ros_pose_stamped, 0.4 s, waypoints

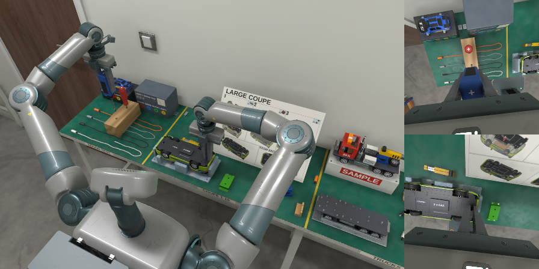R 521 6 893, 0 0 -100, 0 -100 0, 8. L 577 514 1049, 0 0 -100, 0 -100 0, 42. Base. Camera -214 -372 1880, 61 33 -72, 44 -90 -4
right_pose: {position: {x: 0.5210, y: 0.0060, z: 0.8928}, orientation: {x: 1.000, y: -0.002, z: 0.001, w: 0.000}}
right_gripper: {position: 0.0080}
left_pose: {position: {x: 0.5771, y: 0.5141, z: 1.0491}, orientation: {x: 1.000, y: -0.001, z: -0.001, w: 0.000}}
left_gripper: {position: 0.0418}
base: {forward: 0.0000, left: 0.0000, turn_left: 0.000}

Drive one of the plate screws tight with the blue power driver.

right_pose: {position: {x: 0.5208, y: 0.0062, z: 0.8929}, orientation: {x: 1.000, y: 0.000, z: 0.000, w: 0.000}}
right_gripper: {position: 0.0061}
left_pose: {position: {x: 0.5767, y: 0.5141, z: 1.0507}, orientation: {x: 1.000, y: -0.001, z: -0.001, w: 0.000}}
left_gripper: {position: 0.0317}
